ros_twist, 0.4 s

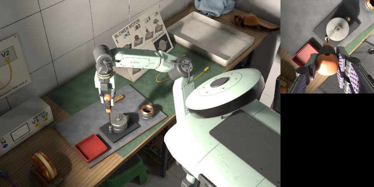R 629 114 1107, 1 -1 -100, -69 -72 1, 31. Base. Camera -247 676 2148, 54 -47 -70, -65 -76 0

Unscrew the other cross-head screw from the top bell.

twist: {linear: {x: -0.002, y: -0.002, z: 0.000}, angular: {x: 0.00, y: 0.01, z: 2.04}}
gripper: {position: 0.022}
cmd_vel: {linear: {x: 0.000, y: 0.000}, angular: {z: 0.000}}
